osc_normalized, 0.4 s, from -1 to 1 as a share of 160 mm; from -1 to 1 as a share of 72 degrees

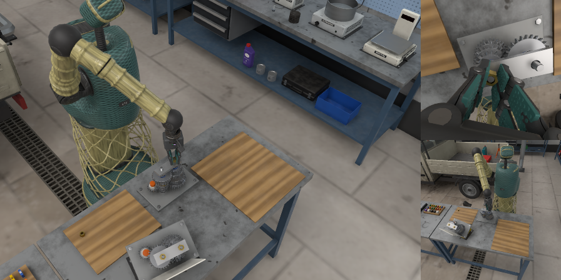R 686 -34 183, 0 1 -100, -44 -90 -1, 15. Base. Camera 1598 -658 1455, -51 47 -72, 64 77 5

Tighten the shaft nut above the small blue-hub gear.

[-0.001, 0.003, 0.000, 0.003, 0.007, -0.618, 1.00, 0.000, 0.000, 0.000]
